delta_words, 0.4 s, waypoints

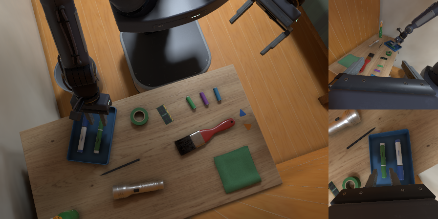R -218 906 179, 3 91 -41, -99 8 11, 33. L 230 685 372, -71 38 -59, -65 -2 76, 110. Camera 1740, 0 97 23, 100 0 0

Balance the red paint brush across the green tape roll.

R left 12 up 77 away 52 tipaway 0 open 40 L left 31 down 41 near 81 tipaway 7 cw 3 tipright 12 close 13
